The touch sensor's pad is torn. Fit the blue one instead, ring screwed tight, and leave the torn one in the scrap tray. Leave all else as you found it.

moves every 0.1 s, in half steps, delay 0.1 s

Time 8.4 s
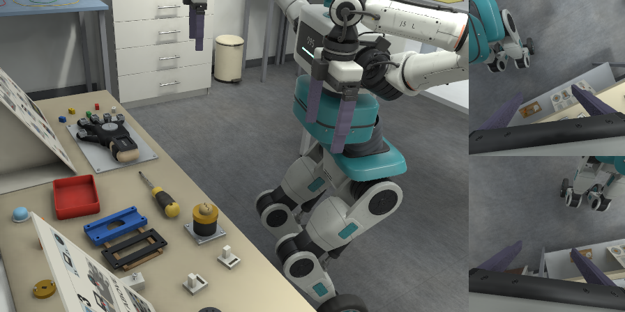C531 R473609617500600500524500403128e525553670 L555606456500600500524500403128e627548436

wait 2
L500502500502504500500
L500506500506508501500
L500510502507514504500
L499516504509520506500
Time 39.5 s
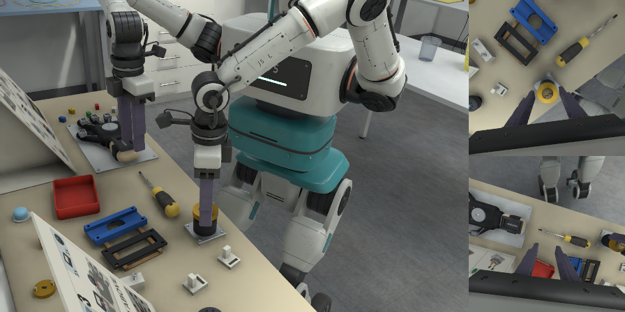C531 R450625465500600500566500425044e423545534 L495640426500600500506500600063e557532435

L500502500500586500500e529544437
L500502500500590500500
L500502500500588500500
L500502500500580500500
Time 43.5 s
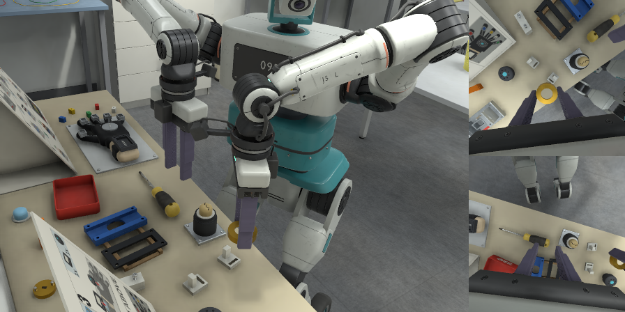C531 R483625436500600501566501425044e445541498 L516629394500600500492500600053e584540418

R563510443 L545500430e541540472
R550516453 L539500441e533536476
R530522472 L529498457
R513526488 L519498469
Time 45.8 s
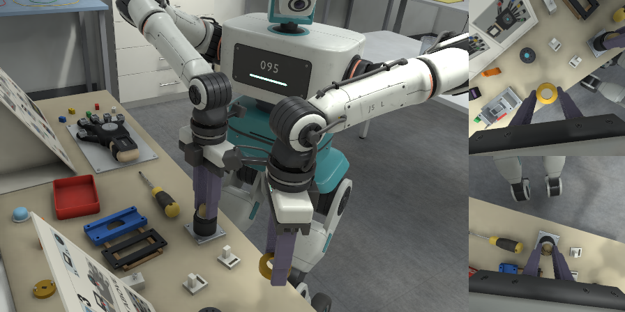C531 R495639426500600500566500425027e454549485 L526630379500600500492500600053e592548412

R498472500
R491458502e499478516
R476452507e491474523
R446462515
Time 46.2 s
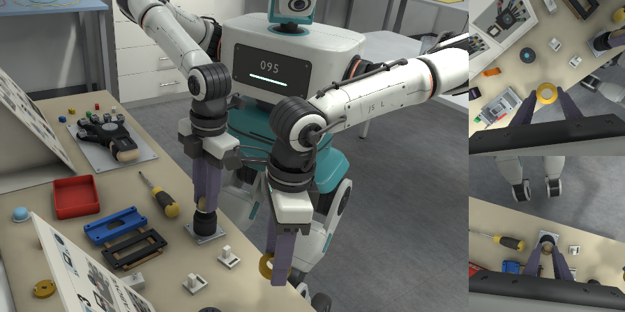C531 R493632426500600500566500425027e453545488 L526630379500600500492500600053e592548412

R416476523
R398490528
R398496530e444502552
R398500528e451502551
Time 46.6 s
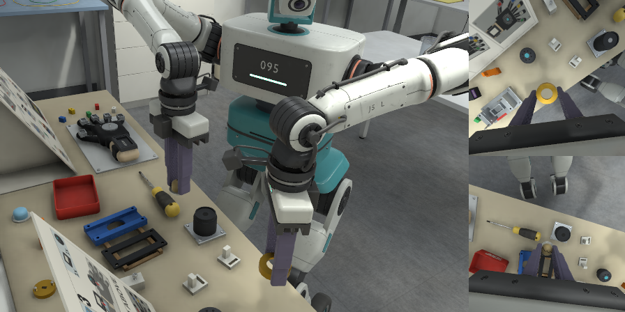C531 R474628431501600500566500425027e440545499 L526630379500600500492500600053e592548412

R398500528e453506550
R398500528e455512548
R398500528e460514547
R398500528e464514546
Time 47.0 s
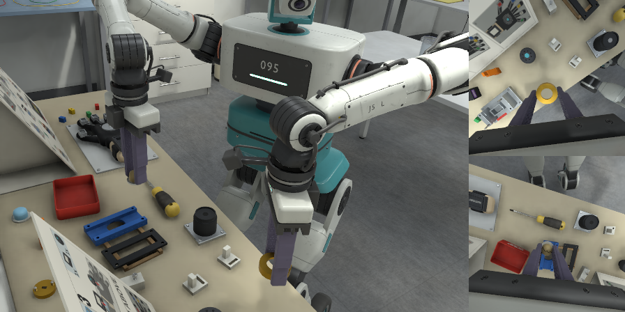C531 R451627437500600500566500425027e430547510 L526630379500600500492500600053e592548412

R400502528e469516543
R400510528e472520539
R405520527e475522532
R427536520
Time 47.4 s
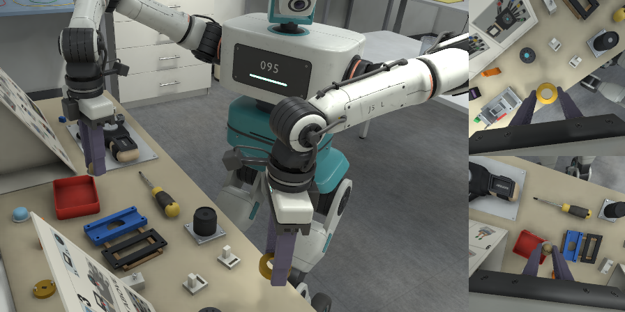C531 R429629444501600500566500425027e423552519 L526630379500600500492500600053e592548412

R452550513
R476548505e482534507
R491536502e485532503
R498520500
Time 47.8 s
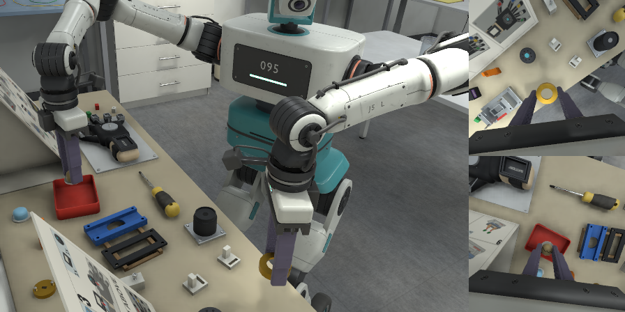C531 R420639446500600501566500425027e420559520 L526629379500600500492500600053e592548412

hold
R502500500
hold
R500504500
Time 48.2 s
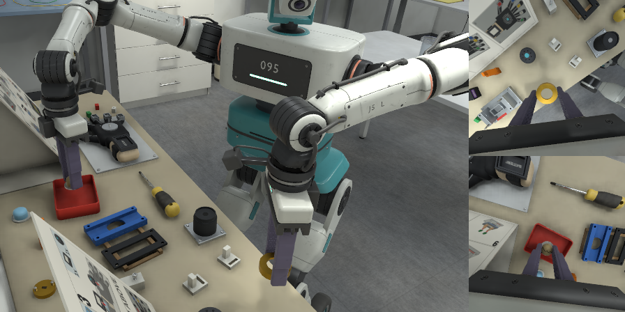C531 R420640446500600500566500425027e419559520 L526630379500600500492500600053e592548412

R500522500
R500538500
R500540500
R500532500
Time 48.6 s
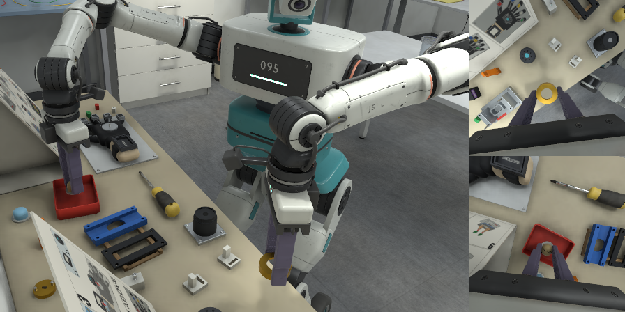C531 R420646446500600501566501425027e419562519 L526630379500600500492500600053e592548412

R500520500
R500512500
R500506500
hold
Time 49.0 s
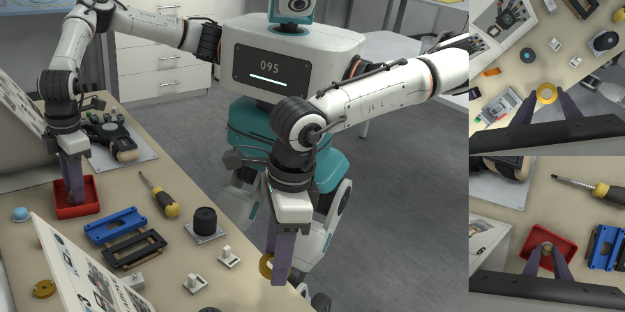C531 R420650446500600500566500425027e418563519 L526630379500600500492500600053e592548412

hold
R500502500500500500513
hold
hold
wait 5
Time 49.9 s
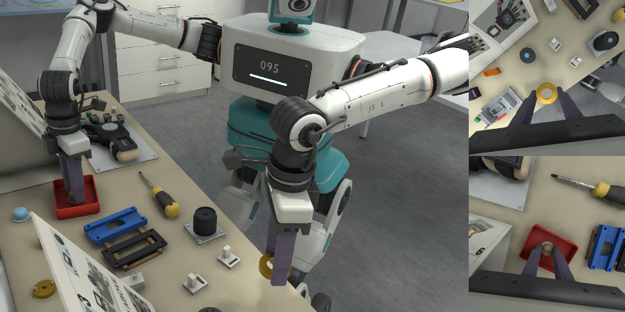C531 R420651446500600500566500425040e418564519 L526630379500600500492500600053e592548412

hold
hold
R500486500500502500500
R500462500
R493438494498504500500e507472506
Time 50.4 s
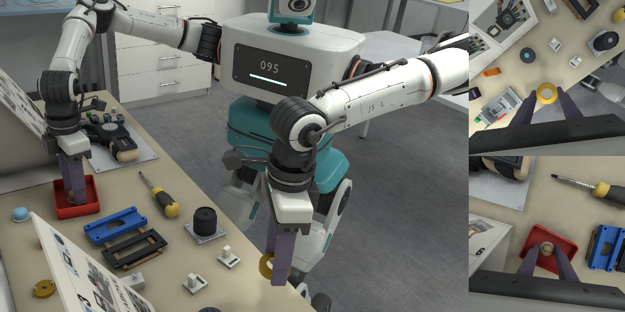C531 R420648446500600500565500424040e419562519 L526630379500600500492500600053e592548412

R484420489498506502500
R466424475497506505500
R441446457496504507500
R424476444494504509500
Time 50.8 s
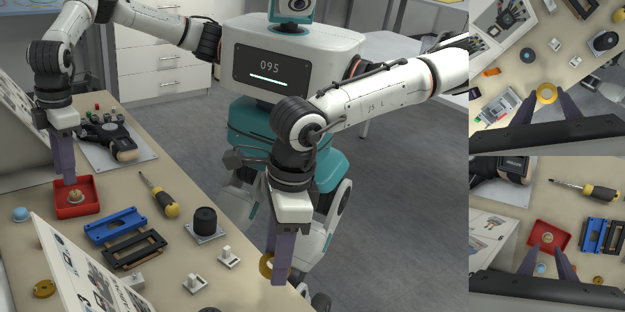C531 R414632442497600498562500422040e421557517 L526630379500600500492500600053e592548412

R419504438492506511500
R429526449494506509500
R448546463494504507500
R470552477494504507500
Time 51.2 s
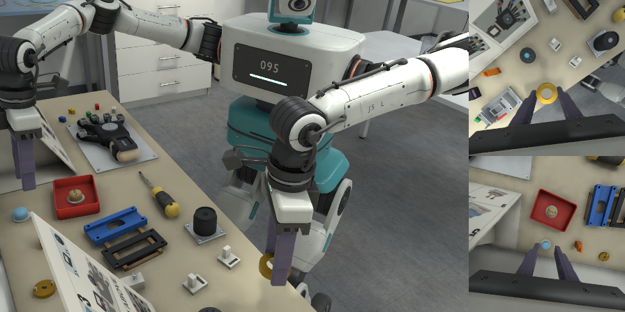C531 R398634430492599494559500419040e425564506 L526630379500600500492500600053e592548412

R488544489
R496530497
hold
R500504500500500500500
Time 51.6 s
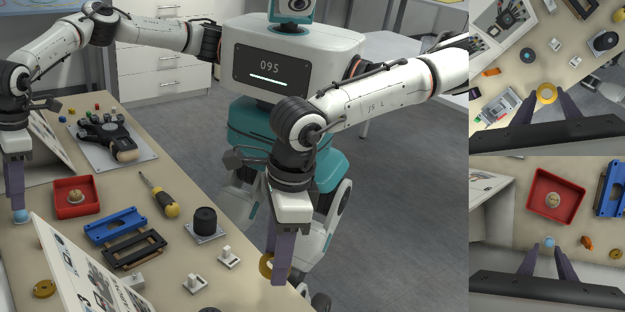C531 R396642428489599492558500419040e424567505 L526630379500600500492500600053e592548412

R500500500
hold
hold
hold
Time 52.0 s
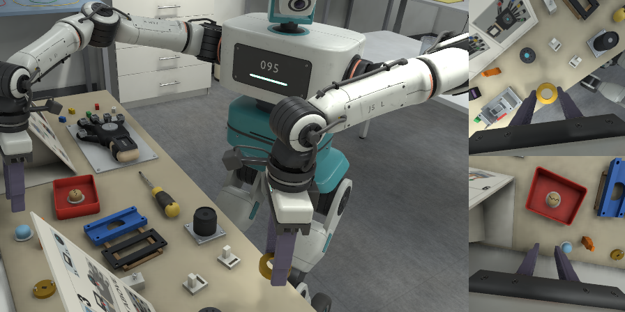C531 R396643428490599492558500419040e424567505 L526630379500600500492500600053e592548412

R503480495500500502506e507484495
R509462486497500504500
R522464462494500507500
R534482442492500511500
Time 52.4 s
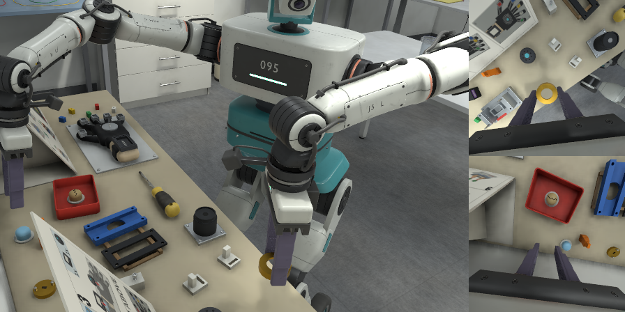C531 R397637426487599491558500419041e426564503 L526630379500600500492500600053e592548412

R535514440491500513500
R526544454494500511500
R513558474
R504554491498500502500
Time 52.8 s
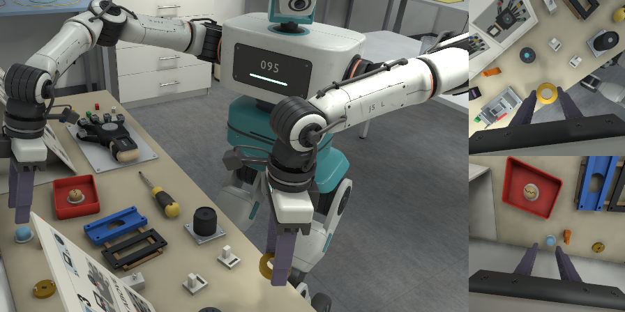C531 R404642414480597486558501419046e430567496 L526630379500600500492500600053e592548412

R500540500
R500528502
R500516500
hold
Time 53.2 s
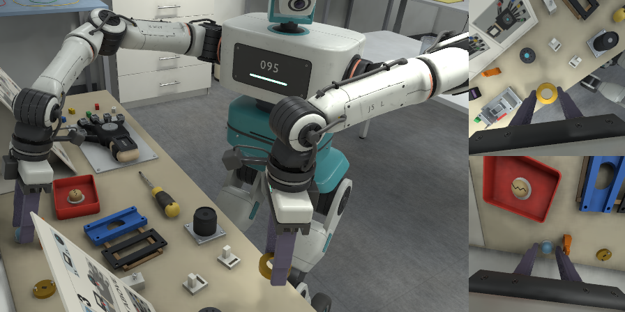C531 R404651414479597485558500419046e430570496 L526630379500600500492500600053e592548412

hold
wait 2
R500500500500500500477
hold
hold
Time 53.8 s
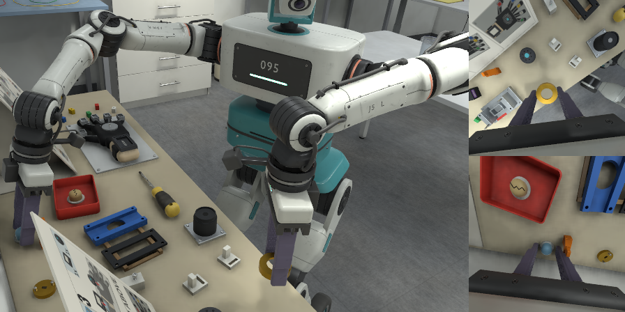C531 R404651414479597485558500419040e430570496 L526630379500600500492500600053e592548412

hold
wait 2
R500498500
R500482500
R500462500
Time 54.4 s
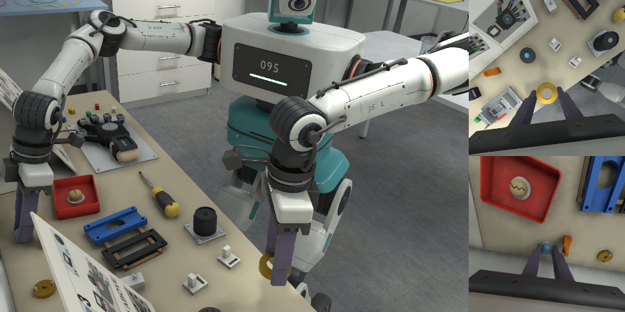C531 R404650414479597485558500419027e430569496 L526630379500600500492500600053e592548412

R500442502
R504426501
R522420502e513454507
R546426505
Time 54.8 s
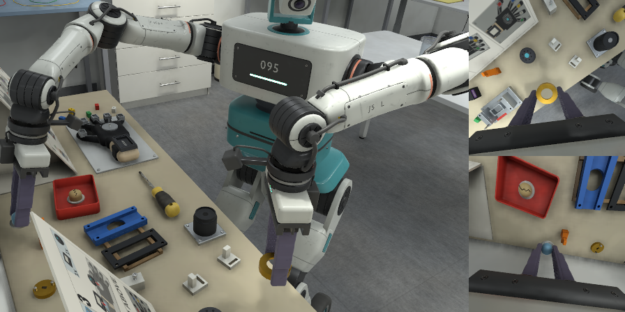C531 R405636414480597485558500419027e431561498 L526630379500600500492500600053e592548412

R572450509
R589476512
R598492512
R602498513
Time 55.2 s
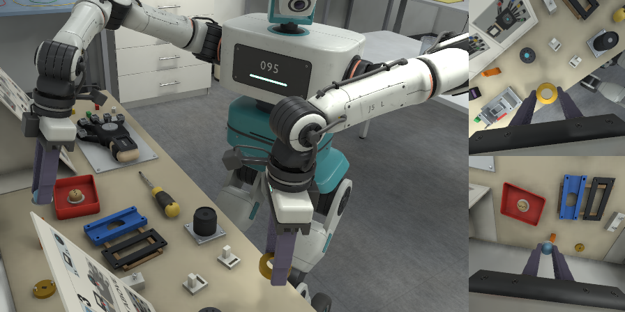C531 R421627416479597485558500419027e433553501 L526630379500600500492500600053e592548412

R602500513
R602500513e526472491
R602500513
R600500512
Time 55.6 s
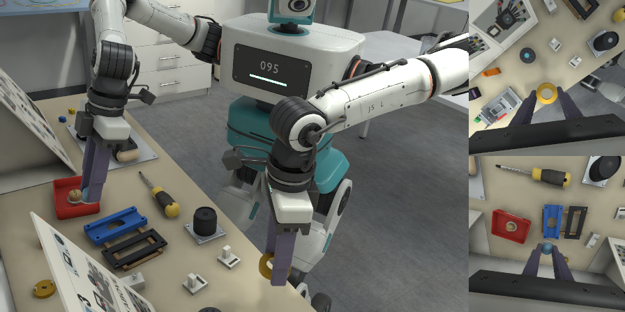C531 R444627419479597485558500418027e439547500 L526630379500600500492500600053e592548412

R600500512
R600500512
R600500512
R600502512e548480477
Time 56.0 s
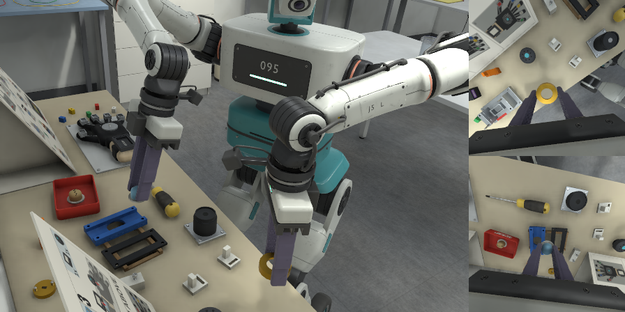C531 R466627422479597485558500418027e447543495 L526630379500600500492500600053e592548412

R600504512
R598508512
R582518511
R562530509
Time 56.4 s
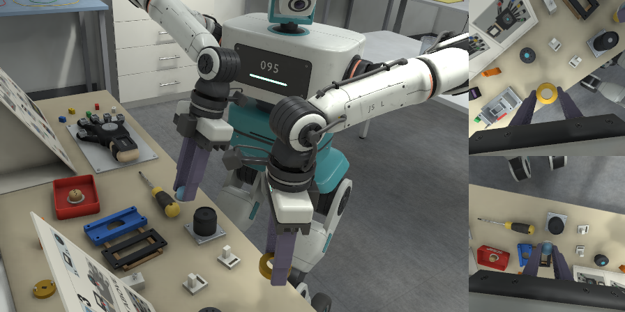C531 R488628425479597485558500418027e458540489 L526630379500600500492500600053e592548412

R536536505
R512532502
R502520500
hold
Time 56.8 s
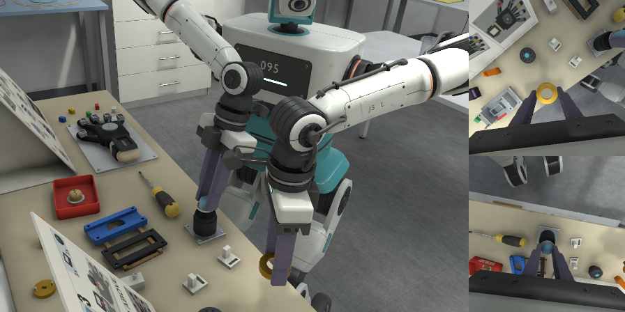C531 R495635426479597485558500418027e460543486 L526630379500600500492500600053e592548412

hold
hold
R498506500
R496512497
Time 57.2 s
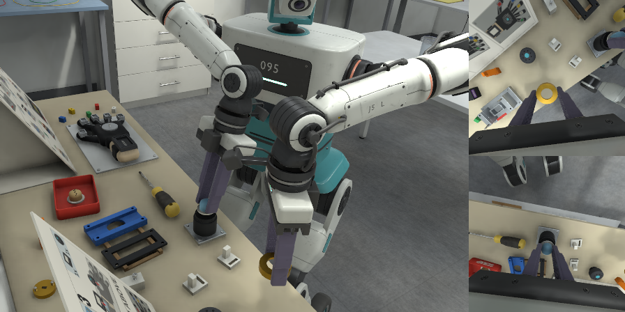C531 R494636426479597485558500419027e460543486 L526630379500600500492500600053e592548412

R498514498
R500510500
R500508500
R500508500
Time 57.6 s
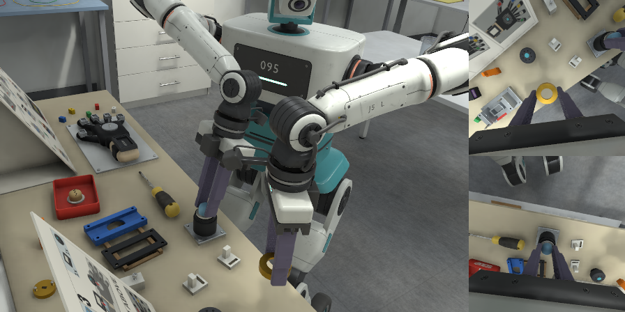C531 R494638425479597485558500418027e460544486 L526629379500600500492500600053e592548412

hold
hold
R498506500
R496506499
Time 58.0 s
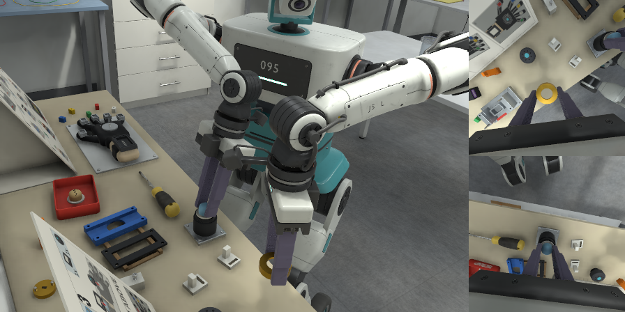C531 R494638425479597485558500418027e460544486 L526630379500600500492500600053e592548412

R498506498
hold
R500506498
R502506498
R504506501
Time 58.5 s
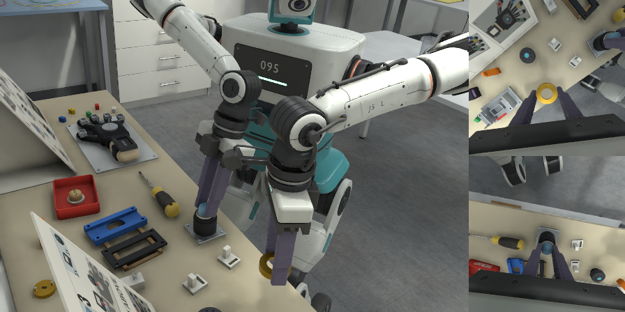C531 R494638425479597485558500418027e460544485 L526629379500600500492500600053e592548412

hold
R504506503
R501506504
R499506504
